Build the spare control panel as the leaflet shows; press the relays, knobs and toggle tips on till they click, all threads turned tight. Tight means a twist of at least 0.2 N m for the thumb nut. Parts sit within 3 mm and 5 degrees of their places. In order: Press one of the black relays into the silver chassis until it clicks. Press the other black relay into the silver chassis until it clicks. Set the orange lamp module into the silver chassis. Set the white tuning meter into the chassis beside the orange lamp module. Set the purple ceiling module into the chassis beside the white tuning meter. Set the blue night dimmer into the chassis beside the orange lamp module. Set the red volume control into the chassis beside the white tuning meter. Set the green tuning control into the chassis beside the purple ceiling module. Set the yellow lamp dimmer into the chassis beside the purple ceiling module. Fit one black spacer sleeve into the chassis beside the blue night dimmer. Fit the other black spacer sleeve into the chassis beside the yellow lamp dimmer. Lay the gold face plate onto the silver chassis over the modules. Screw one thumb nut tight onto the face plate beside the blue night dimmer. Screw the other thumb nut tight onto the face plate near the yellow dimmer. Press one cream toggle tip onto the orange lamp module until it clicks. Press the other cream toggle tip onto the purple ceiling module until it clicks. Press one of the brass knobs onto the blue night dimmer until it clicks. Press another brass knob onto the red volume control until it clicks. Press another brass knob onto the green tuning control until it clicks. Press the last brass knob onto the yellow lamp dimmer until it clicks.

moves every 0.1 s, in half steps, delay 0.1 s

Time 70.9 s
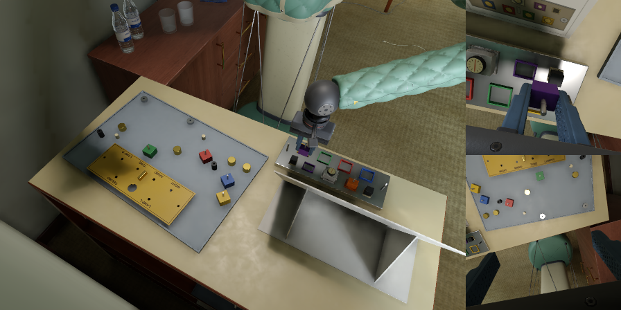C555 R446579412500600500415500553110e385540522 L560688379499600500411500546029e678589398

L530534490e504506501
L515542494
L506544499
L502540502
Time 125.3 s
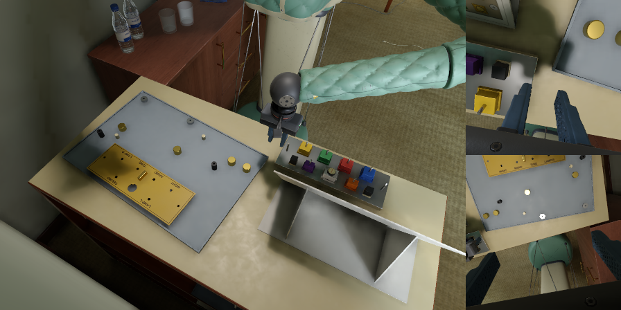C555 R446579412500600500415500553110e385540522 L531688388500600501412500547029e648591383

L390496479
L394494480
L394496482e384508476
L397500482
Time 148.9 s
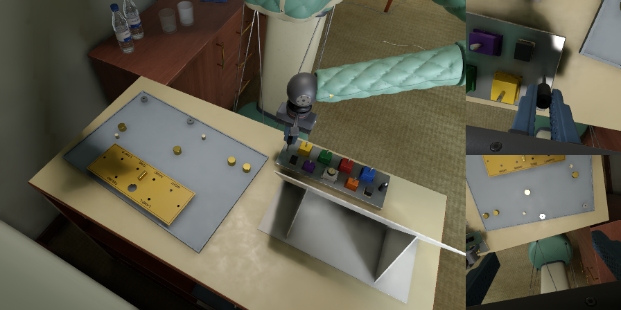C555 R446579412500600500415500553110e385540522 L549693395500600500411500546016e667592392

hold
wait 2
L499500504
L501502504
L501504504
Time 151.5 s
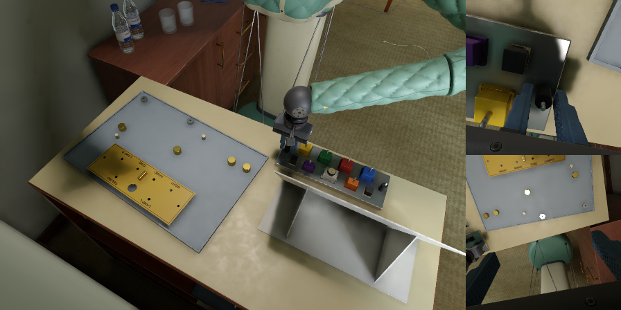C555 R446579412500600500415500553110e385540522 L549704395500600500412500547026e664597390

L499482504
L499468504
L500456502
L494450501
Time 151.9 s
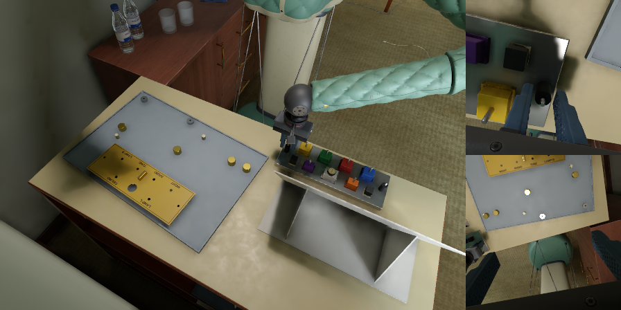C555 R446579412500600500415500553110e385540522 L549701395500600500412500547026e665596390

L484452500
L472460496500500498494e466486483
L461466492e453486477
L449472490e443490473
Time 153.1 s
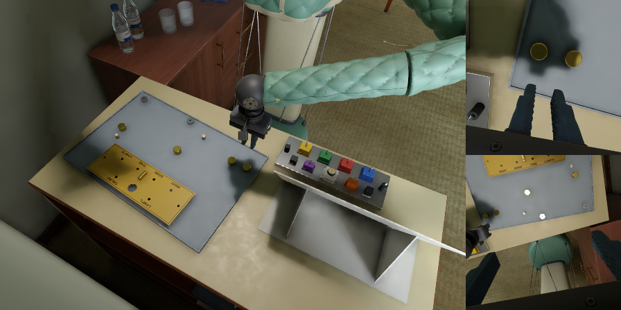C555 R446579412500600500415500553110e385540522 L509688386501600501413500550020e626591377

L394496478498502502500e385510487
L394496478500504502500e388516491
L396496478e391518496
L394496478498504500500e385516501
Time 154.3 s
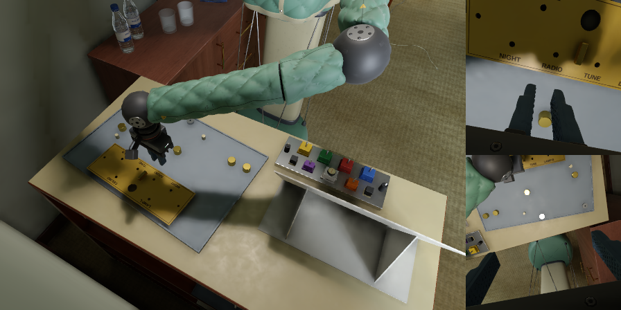C555 R446579412500600500415500553110e385540522 L445688371501600500416500555020e567596380

L442516485
L463522490
L483518493
L496512497
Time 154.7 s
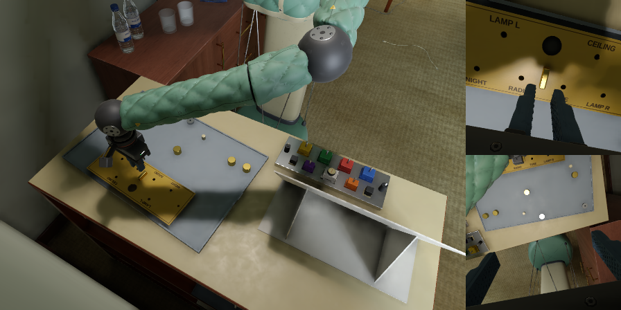C555 R446579412500600500415500553110e385539522 L430692367500600501417500555020e552601386

hold
hold
hold
hold
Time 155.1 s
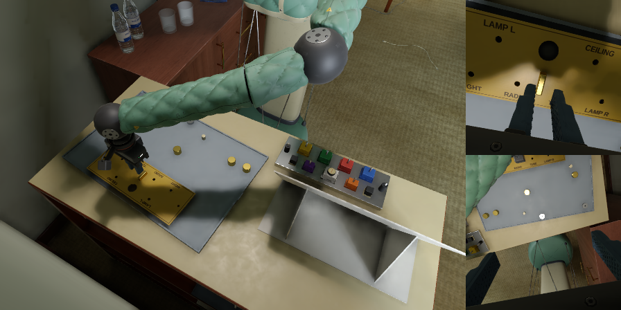C555 R446579412500600500415500553110e385539522 L430693367500600500417500555020e551602386

hold
L504498501
L506498499
hold
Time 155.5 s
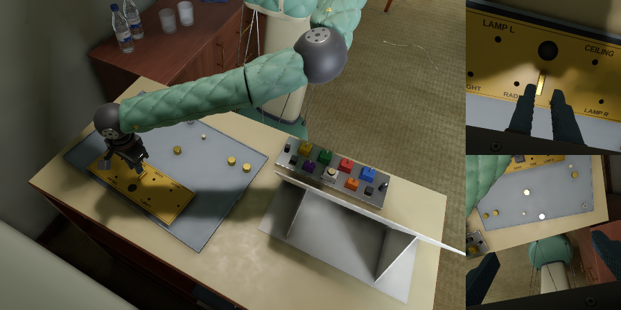C555 R446579412500600500415500553110e385539522 L430694367500600500417500555020e552602386

hold
L504496503
hold
L504500501
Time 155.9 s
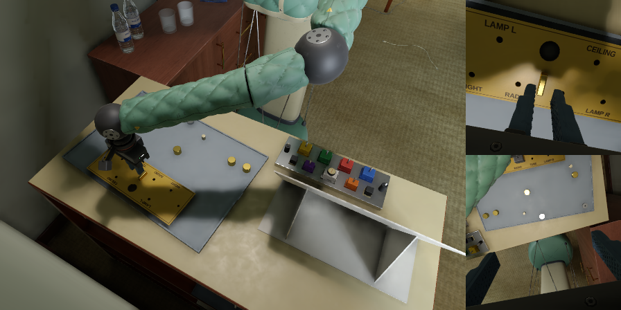C555 R446579412500600500415500553110e385539522 L431694367500600500417500555020e552602386

L504508501
L504520501
L502534500
L502540502
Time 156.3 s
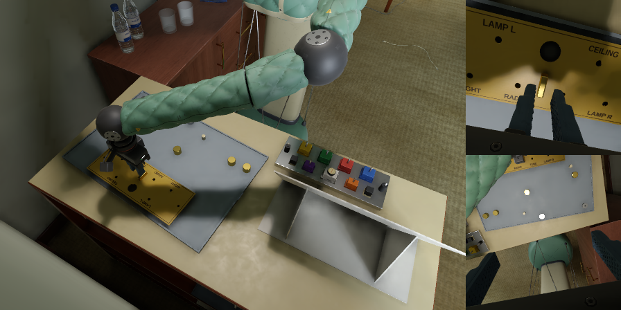C555 R446579412500600500415500553110e385539522 L431697367500600500417500555020e551605387

L502536502e471532516
L504526501
L502514500
L504508503
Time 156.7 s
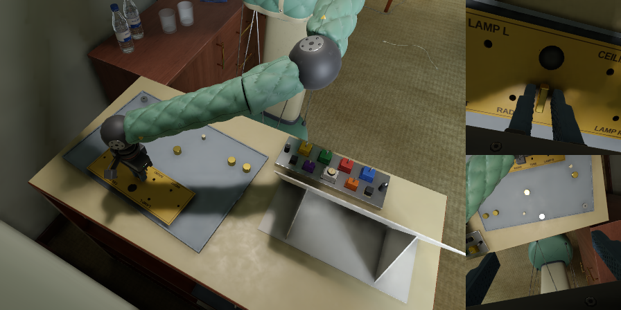C555 R446579412500600500415500553110e385540522 L431704367500600500417500555020e550608388

hold
hold
L502496500498500500480
L502496500
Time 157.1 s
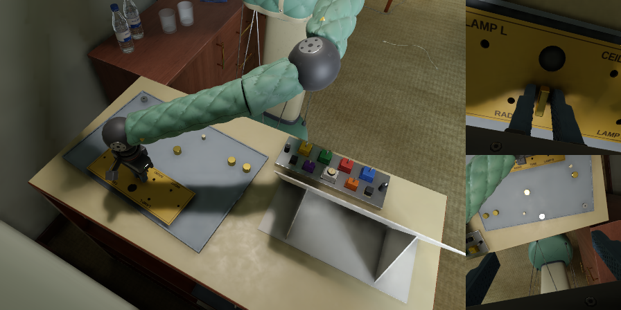C555 R446579412500600500415500553110e385540522 L431706367500600500417500555020e550609388

hold
hold
hold
hold
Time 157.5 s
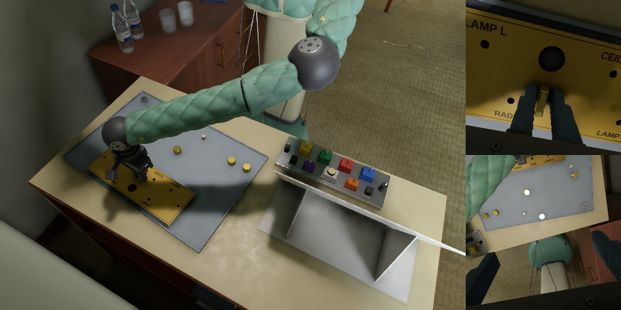C555 R446579412500600500415500553110e385540522 L431706367500600500417501555010e550608388

hold
hold
L504486501
L504472501
L502452500
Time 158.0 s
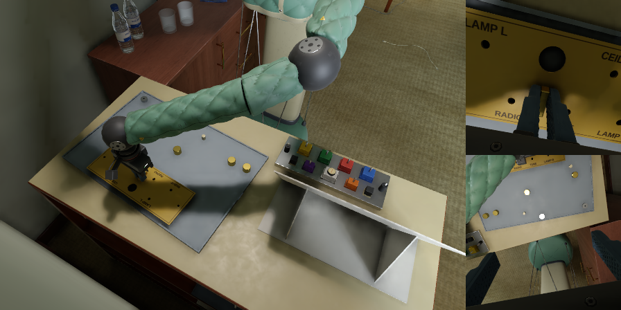C555 R446579412500600500415500553110e385540522 L431704367500600500417501555010e550607387

L504438503
L509438507e498480498
L519444511e507480495
L528454516e511486494
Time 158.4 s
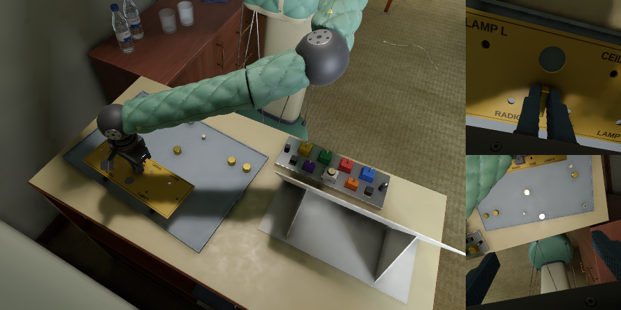C555 R446579412500600500415500553110e385540522 L432693368500600499417501555010e554601385

L537462522e522488491
L550472532e536492487
L561482536e547500485
L576486546e559496483
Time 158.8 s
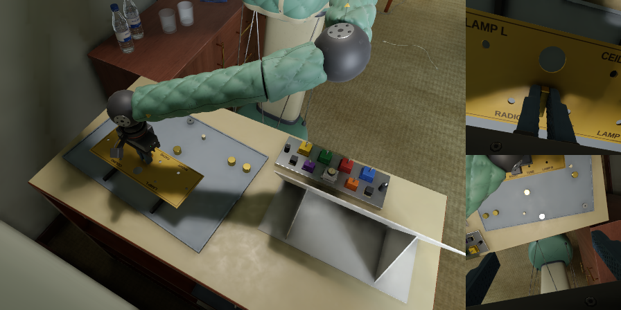C555 R446579412500600500415500553110e385540522 L442687374500600499417501555010e564596381

L587490554502498500500e563494483
L594492559e571498484
L598496559500498500500e573502487
L600500562500498500500e573500489
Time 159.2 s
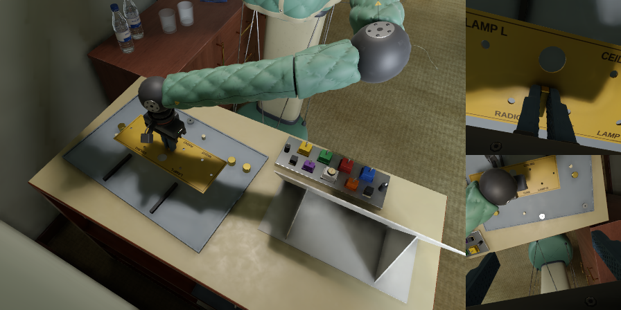C555 R446579412500600500415500553110e385539522 L458686384500600500416500555010e577593378

L602498562e576500491
L600496562502498498500e576502493
L602494562500496498500e571500497
L598498561e571506499
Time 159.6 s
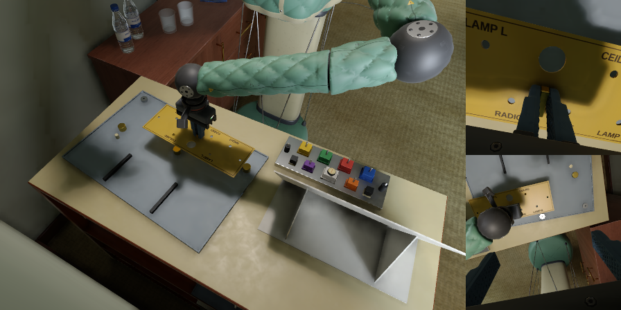C555 R446579412500600500415500553110e385540522 L482687398500600499415500553010e599591375

L592494558500498500500e564504502
L587500554e560508503
L577496540e554500504
L573496527502498498500
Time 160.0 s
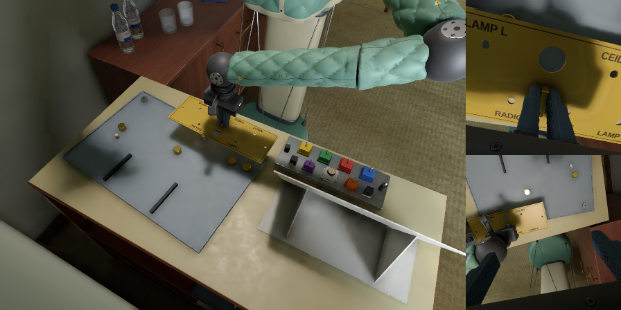C555 R446579412500600500415500553110e385540522 L500687408500600499415500552010e614591376

L570496519
L572498507500498500500
L573496497
L575496485500498500500e573496515
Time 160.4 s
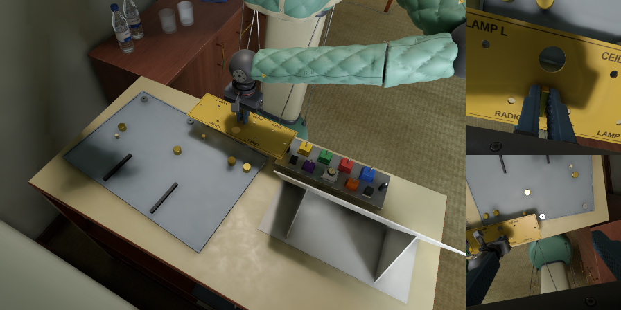C555 R446579412500600500415500553110e385540522 L514687410500600500414500551010e630591378

L581496476e576494520
L588494465e587494525
L600494456498496500500e602496536
L604496457e603498540
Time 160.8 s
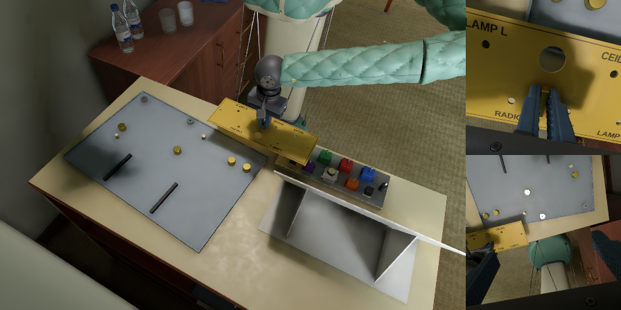C555 R446579412500600500415500553110e385540522 L533687402500600500413500550010e651589384

L604494455
L604496455500498498500
L604494455500496498500
L604494455e585498553
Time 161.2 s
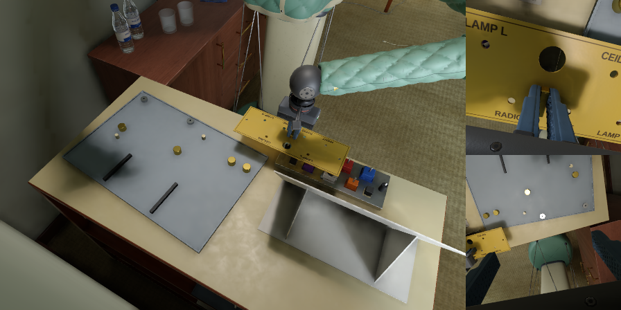C555 R447579412500600500415500553110e385540522 L555687392500600500412500548010e675589396

L602496455e577496554
L598498456498498500500
L595502460
L578508467
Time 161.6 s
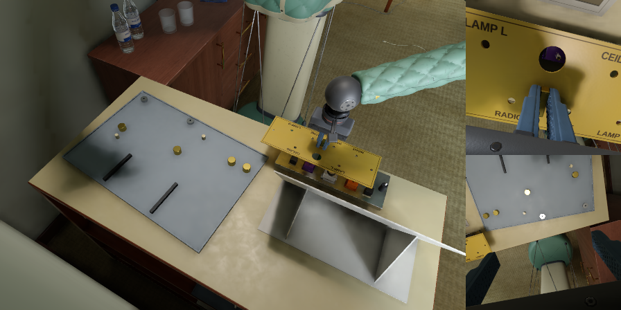C555 R446579412500600500415500553110e385540522 L576687382500600500412500547010e693590410

L556514476
L532516487
L517516494
hold
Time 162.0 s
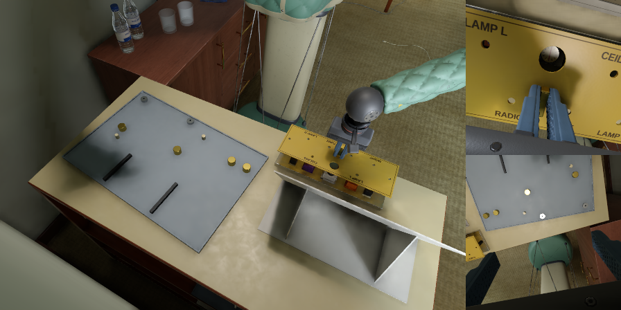C555 R446579412500600500415500553110e385540522 L585692378500600499412500547010e698591414

L500498502
L499494504
hold
hold
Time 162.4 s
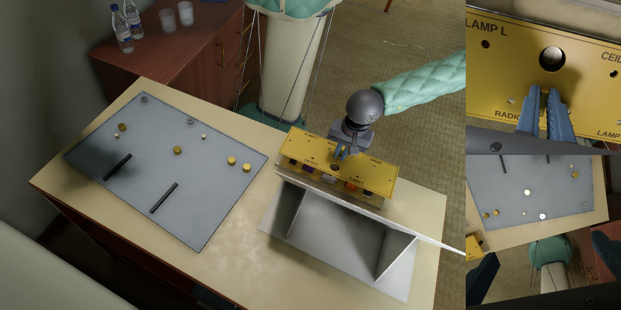C555 R446579412500600500415500553110e385540522 L585692378500600499412500547010e698591414

hold
L498494502
L495494503
hold
hold
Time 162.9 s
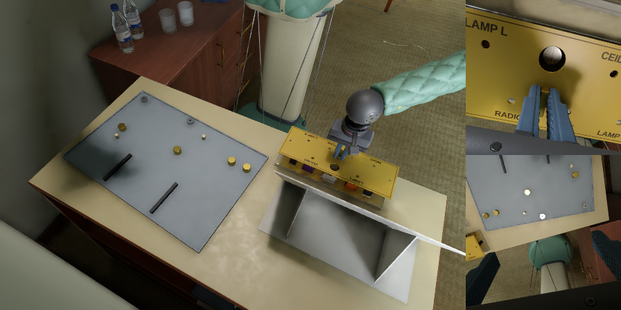C555 R446579412500600500415500553110e385540522 L585692378500600499412500547010e698591414

hold
L500498502
L498500502
L498502502
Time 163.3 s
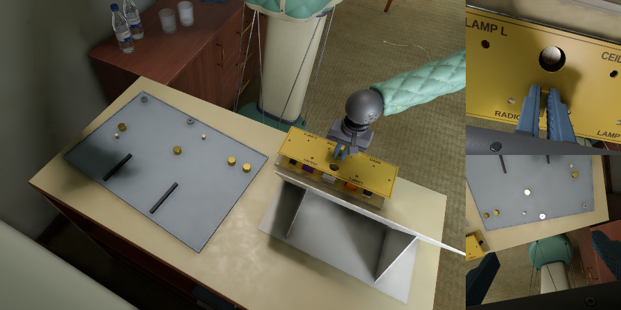C555 R446579412500600500415500553110e385540522 L585693378500600499412500547010e697591414

L500502502
L499502504
L499504504
L499504504
